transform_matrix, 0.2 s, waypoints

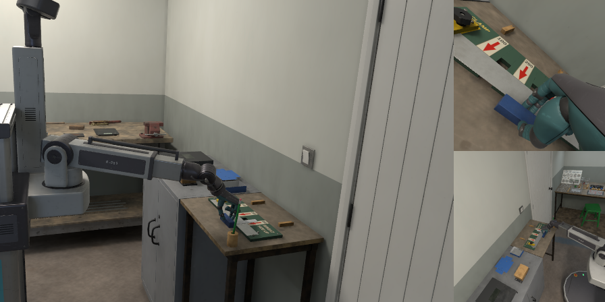R 686 -197 30, -1 0 -100, 100 1 -1, 20, tips 15 30 121, 23 65 123, 6 65 123, -8 28 68, -17 30 59. Base. Camera -11 -1730 739, 39 89 -24, 92 -38 7
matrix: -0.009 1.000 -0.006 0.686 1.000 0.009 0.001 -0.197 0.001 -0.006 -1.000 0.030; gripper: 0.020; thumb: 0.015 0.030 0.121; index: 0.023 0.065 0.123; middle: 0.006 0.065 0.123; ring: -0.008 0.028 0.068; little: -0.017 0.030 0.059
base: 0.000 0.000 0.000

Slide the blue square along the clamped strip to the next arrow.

matrix: -0.010 1.000 -0.007 0.684 1.000 0.010 0.001 -0.169 0.001 -0.007 -1.000 0.030; gripper: 0.005; thumb: 0.016 0.040 0.118; index: 0.023 0.059 0.122; middle: 0.006 0.061 0.122; ring: -0.008 0.028 0.065; little: -0.016 0.030 0.059
